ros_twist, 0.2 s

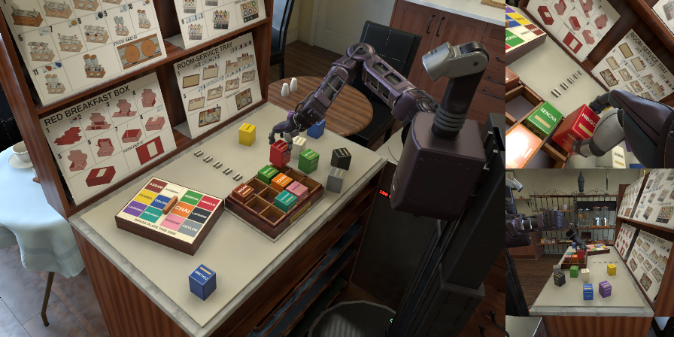R 472 -191 158, -1 0 -100, 91 -42 -1, 47, tips 13 9 105, 20 68 106, 6 68 105, -9 36 47, -18 35 43. Base. Camera 277 918 994, 19 -74 -64, -96 -28 3

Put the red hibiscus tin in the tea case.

twist: {linear: {x: 0.003, y: -0.007, z: -0.031}, angular: {x: 0.13, y: 0.06, z: 0.02}}
gripper: {position: 0.032}
thumb: {thumb_x: 0.000, thumb_y: 0.000, thumb_z: 0.000}
index: {index_x: 0.000, index_y: 0.000, index_z: 0.000}
middle: {middle_x: 0.000, middle_y: 0.000, middle_z: 0.000}
ring: {ring_x: 0.000, ring_y: 0.000, ring_z: 0.000}
little: {little_x: 0.000, little_y: 0.000, little_z: 0.000}
cmd_vel: {linear: {x: 0.000, y: 0.000}, angular: {z: 0.00}}
